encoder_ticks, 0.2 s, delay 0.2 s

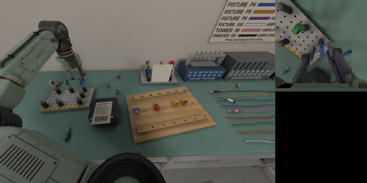R joints -62 105 76 82 -103 -106 119, 747 185 101, 0 0 -100, 60 -80 0, 34. Torso joints 569. Base. Camera 235 -20 452, 69 -18 -70, -25 -97 0
1340,3244,2909,2978,872,842,3408,34,569,0,0,2048

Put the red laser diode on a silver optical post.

1348,3264,2886,2964,858,815,3408,34,569,0,0,2048
